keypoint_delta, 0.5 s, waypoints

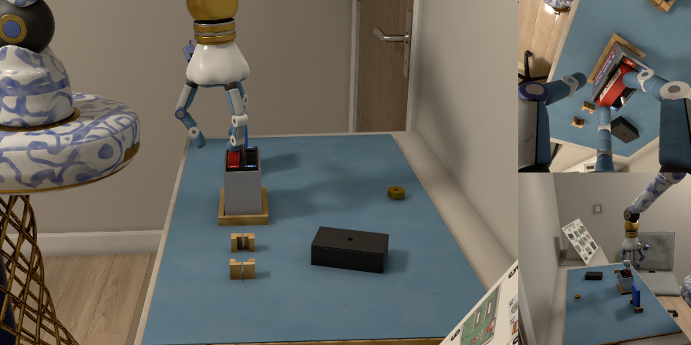R -63 337 972, 3 100 1, 100 -3 2, 50, tips 0 -33 146, 30 16 144, -28 15 144. Camera 471, -1 38 93, 100 2 0

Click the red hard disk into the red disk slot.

R501487500486499502505501501t500496500i503504504m491506505
